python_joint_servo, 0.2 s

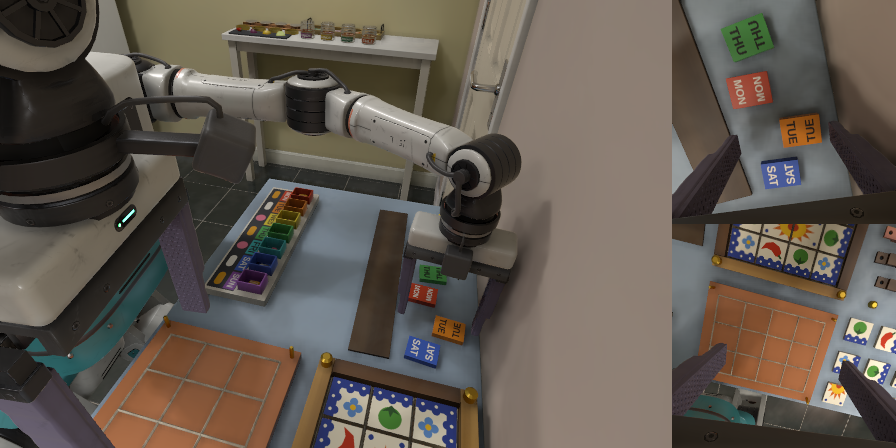R joints 122 52 -83 119 -55 108 -107, 318 -209 224, 0 0 -100, 0 -100 0, 128. L joints 91 3 -85 47 -93 94 -58, 590 42 35, 0 0 -100, 98 -21 0, 100. Torso joints 243. Base. Camera 474 -357 504, -9 78 -62, 99 14 3
right.servo_j([2.138, 0.913, -1.442, 2.073, -0.963, 1.882, -1.860])
right.gripper.move(0.128)
left.servo_j([1.585, 0.044, -1.489, 0.813, -1.621, 1.640, -1.016])
left.gripper.move(0.100)
torso.move(0.243)
base.move(0.000, 0.000, 0.000)

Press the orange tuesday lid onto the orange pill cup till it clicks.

left.servo_j([1.565, 0.046, -1.497, 0.817, -1.630, 1.620, -1.014])
